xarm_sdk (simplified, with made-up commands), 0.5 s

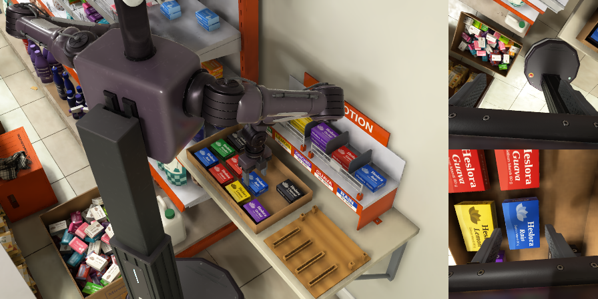R 315 -174 878, 0 0 -100, 91 -40 0, 65. L 260 291 1058, 0 0 -100, 0 -100 0, 110. Base. Camera -718 -750 2240, 58 39 -72, 52 -86 -5
right.set_servo_cartesian([315.5, -174.3, 877.6, 179.9, 0.3, 66.2])
right.set_gripper_position(500)
left.set_servo_cartesian([259.9, 291.1, 1057.9, 180.0, 0.1, 0.0])
left.set_gripper_position(850)
base.move(0.0, 0.0, 0.0)

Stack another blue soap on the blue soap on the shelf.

right.set_servo_cartesian([315.6, -174.9, 847.3, 179.9, 0.2, 66.2])
left.set_servo_cartesian([260.1, 291.2, 1057.8, 179.9, 0.1, 0.0])
